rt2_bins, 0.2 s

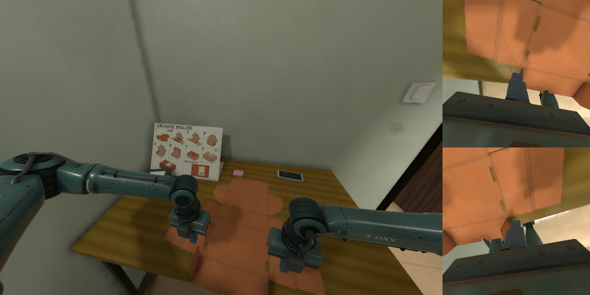R 342 -118 89, -1 1 -100, -11 -99 -1, 0. L 368 153 89, 0 -2 -100, -10 -99 2, 0. Base. Head 11 29. Camera 118 17 572, 86 16 -49, 18 -98 0

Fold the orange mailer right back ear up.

0 162 114 119 127 128 128 255 164 117 120 124 129 126 255 128 128 128 128 128
